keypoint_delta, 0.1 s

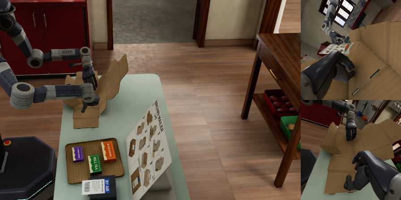R -296 1227 1529, -23 97 5, 24 1 97, 26, tips 17 18 106, 16 76 107, 6 43 74, -10 40 66, -22 39 59. L -309 1293 1789, 32 86 -40, 2 42 91, 4, tips 14 -38 123, 21 -57 125, 4 -57 125, -12 -58 122, -27 -60 109. Base. Camera 2054, 2 60 80, 100 -4 0

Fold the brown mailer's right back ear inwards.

R502502501500500503498500494t500500500i500500500m500500500r500500500l500500500 L498512498495511517495495482t514519504i500500500m500500500r500500500l500500500 B500500500
